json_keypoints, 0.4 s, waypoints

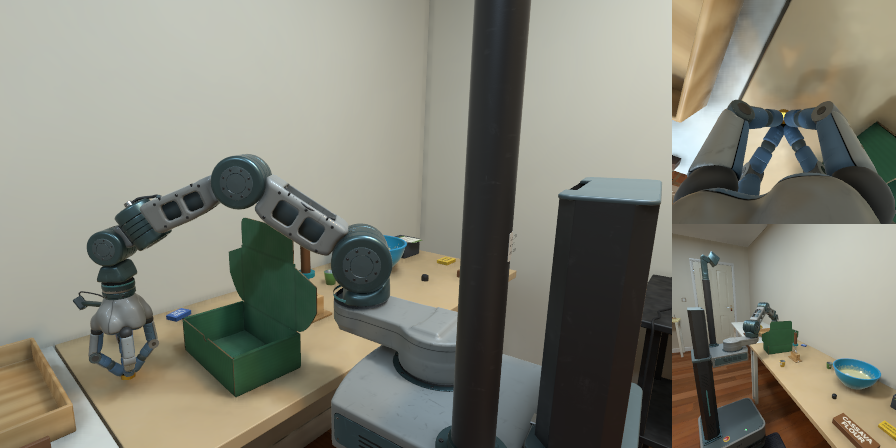R 609 312 51, 0 0 -100, -30 -95 0, 8, tips 0 -15 154, 14 0 155, 0 12 155, -13 0 154. Base. Camera -199 627 504, 61 -76 -20, -78 -63 0
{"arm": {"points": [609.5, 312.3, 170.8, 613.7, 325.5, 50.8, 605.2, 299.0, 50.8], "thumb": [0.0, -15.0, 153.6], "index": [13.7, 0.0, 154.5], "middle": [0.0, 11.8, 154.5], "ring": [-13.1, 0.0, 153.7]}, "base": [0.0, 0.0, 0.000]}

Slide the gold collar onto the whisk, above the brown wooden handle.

{"arm": {"points": [610.3, 312.4, 187.8, 613.1, 321.7, 67.7, 607.0, 302.6, 67.8], "thumb": [0.0, 0.1, 144.3], "index": [-12.9, 0.0, 135.7], "middle": [0.0, -16.2, 134.0], "ring": [12.6, 0.0, 135.8]}}
